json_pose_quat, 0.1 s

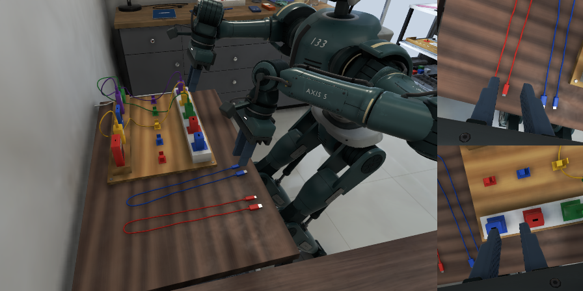R 470 -22 227, 30 1 -95, 0 -100 -1, 24. L 406 263 170, 27 1 -96, 5 -100 1, 28. Base. Camera 592 755 614, -20 -76 -62, -97 26 0
{"right": {"position": [0.470, -0.022, 0.227], "rotation": [0.005, -0.989, 0.003, -0.150], "gripper": 0.024}, "left": {"position": [0.406, 0.263, 0.170], "rotation": [0.000, -0.991, -0.024, -0.135], "gripper": 0.028}, "base": [0.000, 0.000, 0.000]}

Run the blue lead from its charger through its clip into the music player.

{"right": {"position": [0.426, -0.051, 0.202], "rotation": [0.002, -0.997, 0.003, -0.078]}, "left": {"position": [0.392, 0.222, 0.139], "rotation": [0.000, -0.996, -0.037, -0.080]}}
